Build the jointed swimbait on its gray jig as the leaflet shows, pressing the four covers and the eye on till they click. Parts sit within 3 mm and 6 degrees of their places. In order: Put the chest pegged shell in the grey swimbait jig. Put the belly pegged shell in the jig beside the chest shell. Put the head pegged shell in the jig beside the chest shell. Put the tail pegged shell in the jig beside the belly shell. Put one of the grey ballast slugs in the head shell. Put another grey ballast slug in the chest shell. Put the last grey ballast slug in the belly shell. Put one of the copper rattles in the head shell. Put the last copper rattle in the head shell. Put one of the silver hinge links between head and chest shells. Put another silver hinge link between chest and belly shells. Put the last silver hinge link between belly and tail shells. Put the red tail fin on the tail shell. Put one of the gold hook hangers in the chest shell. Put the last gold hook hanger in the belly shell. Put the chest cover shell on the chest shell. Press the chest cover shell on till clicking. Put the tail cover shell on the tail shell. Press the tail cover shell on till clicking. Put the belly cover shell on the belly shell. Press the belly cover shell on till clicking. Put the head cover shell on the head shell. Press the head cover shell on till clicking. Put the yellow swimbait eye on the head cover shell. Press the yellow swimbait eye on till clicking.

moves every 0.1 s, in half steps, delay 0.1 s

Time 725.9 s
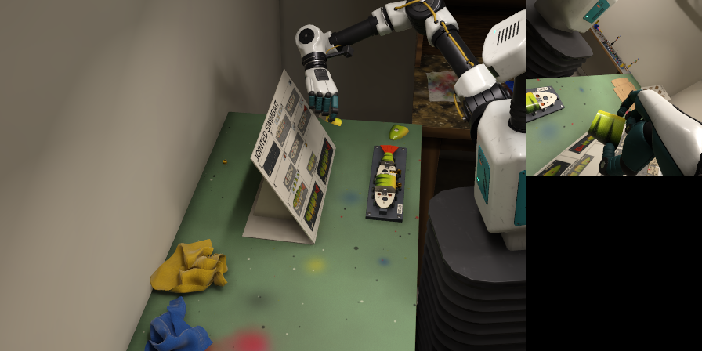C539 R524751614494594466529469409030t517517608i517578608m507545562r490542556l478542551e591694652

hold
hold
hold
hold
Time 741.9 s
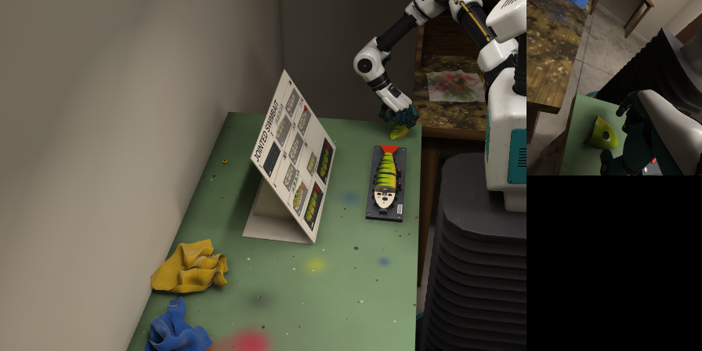C539 R586797677501600500583499445035t515512614i515581615m506543574r490540566l479539559e618696689

R503524503501498501500t500505499i500495499m500500498r500500498l500500499
R504524501t500497499i500504499m500500501r500500501l500500501
R504522498i500503499l500500501
R501516499t500496499
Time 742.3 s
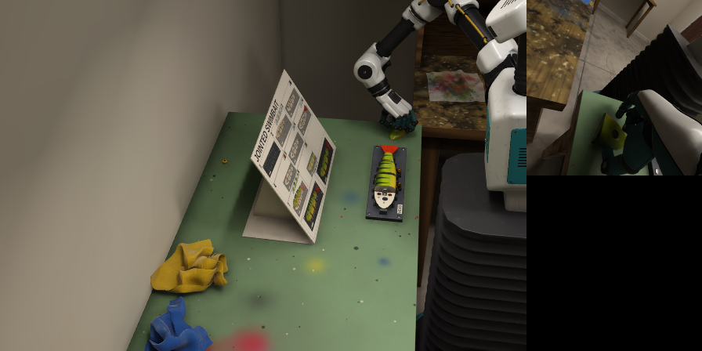C539 R586803678500600500584500446035t515513614i515581614m506543574r490540566l478539559e616698689

R501510499
R501508499
R503510497
hold
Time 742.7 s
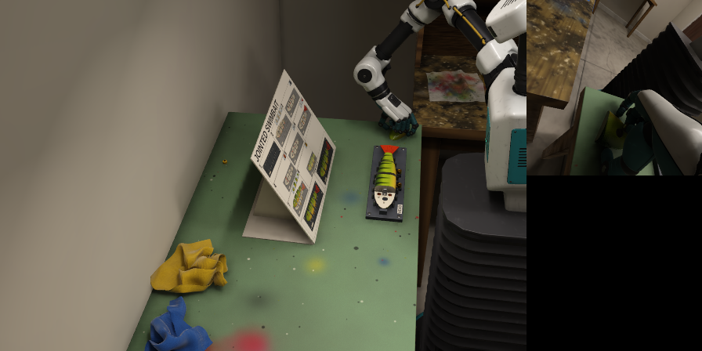C539 R586805678500600500584500446037t515511612i515582613m506543574r490540566l479539560e614699689

R501508499t501505496i501495494
Rt501506494
hold
Rt500504498i500496499
